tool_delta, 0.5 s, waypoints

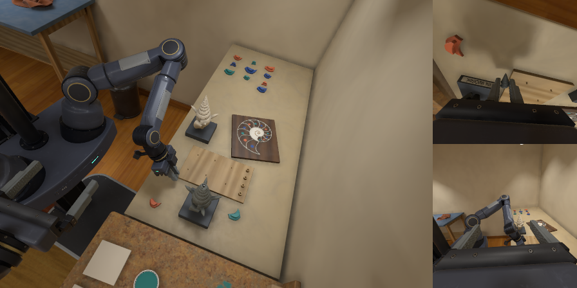R -239 434 215, 27 7 96, 96 2 -27, 110. L -50 820 447, 43 89 -13, 19 5 98, 19. Base. Camera 875, 11 79 60, 99 -14 0

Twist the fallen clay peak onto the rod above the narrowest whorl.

R500500500500500500500 L490519484475535425494 B500500500
